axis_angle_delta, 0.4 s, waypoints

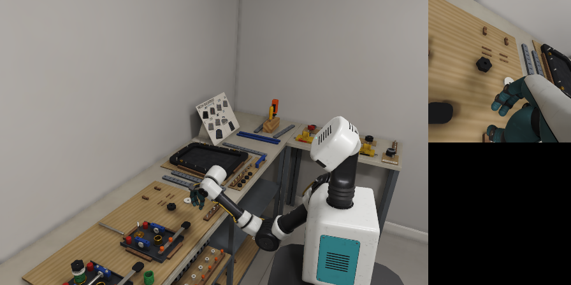R 553 -334 902, 0 0 -100, 82 -57 0, 21, tips 15 29 124, 24 65 125, 6 65 126, -10 40 66, -21 39 60. Base. Camera 100 803 1773, 29 -86 -42, -94 -33 2

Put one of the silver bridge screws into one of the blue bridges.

position: 0.0 -0.1 0.0; rotation: -0.42 0.78 -0.46 0.1; thumb: 0.0 0.0 0.0; index: 0.0 0.0 0.1; middle: 0.0 0.0 0.0; ring: 0.0 0.0 0.0; little: 0.0 0.0 0.0
base: -0.7 0.7 -3.6
